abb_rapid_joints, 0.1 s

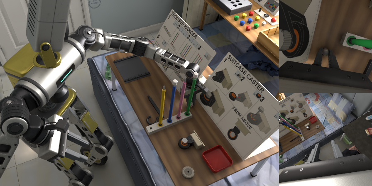R joints 85 70 -29 119 -78 103 23, 376 -278 760, 57 30 -77, 48 -88 1, 38. L joints 49 44 -48 60 66 -76 149, 546 378 317, 15 -12 -98, -61 -79 0, 19. Torso joints 396. Base. Camera 681 -559 1455, -27 59 -76, 91 42 0
T_ROB_R: MoveAbsJ [85.5,70.1,-29.3,118.9,-78.0,102.7,22.9], vmax, fine, tool0;
T_ROB_R: g_MoveTo 37.7;
T_ROB_L: MoveAbsJ [49.4,44.2,-48.0,60.5,66.2,-76.0,148.5], vmax, fine, tool0;
T_ROB_L: g_MoveTo 19.1;
Set_torso [396.3];
Set_base [0.0,0.0,0.0];

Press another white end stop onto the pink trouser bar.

T_ROB_L: MoveAbsJ [49.5,44.2,-48.0,60.6,66.3,-76.1,148.6], vmax, fine, tool0;
T_ROB_L: g_MoveTo 0.0;
